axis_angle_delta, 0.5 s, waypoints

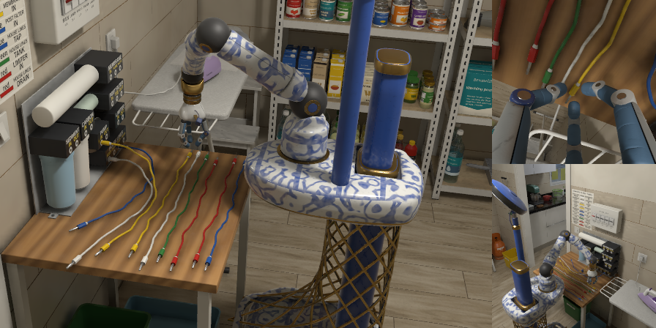R 450 -161 77, 0 0 -100, 100 -2 0, 24, tips 0 -20 146, 17 10 147, -17 10 147. Base. Camera -39 1747 1075, 14 -87 -48, -98 -18 4

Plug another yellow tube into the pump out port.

position: 2.2 -0.1 -4.8; rotation: -0.24 0.09 0.97 0.9; gripper: 2.4; thumb: 0.0 0.0 0.0; index: 0.0 0.0 0.0; middle: 0.0 0.0 0.0
